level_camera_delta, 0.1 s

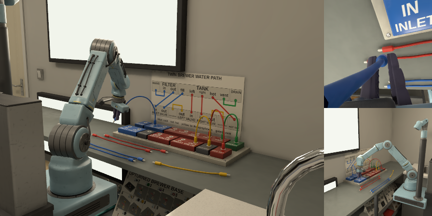R -242 368 1592, -17 98 14, 68 22 -70, 12. Base. Camera 474, 0 19 98, 100 -2 0

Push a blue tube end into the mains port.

R539477533511512480488 B500500500
